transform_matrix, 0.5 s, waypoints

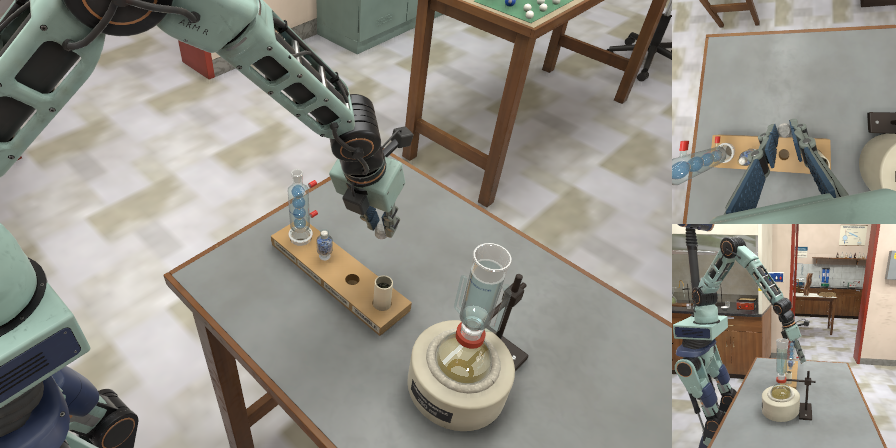R 588 -184 138, 37 9 -93, 25 -97 1, 23. Camera 27 -644 837, 50 51 -70, 72 -70 0
matrix: 0.895 0.250 0.369 0.588 0.234 -0.968 0.087 -0.184 0.379 0.008 -0.925 0.138; gripper: 0.023

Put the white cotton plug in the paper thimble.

matrix: 0.889 0.278 0.364 0.513 0.260 -0.960 0.098 -0.249 0.377 0.007 -0.926 0.138; gripper: 0.021
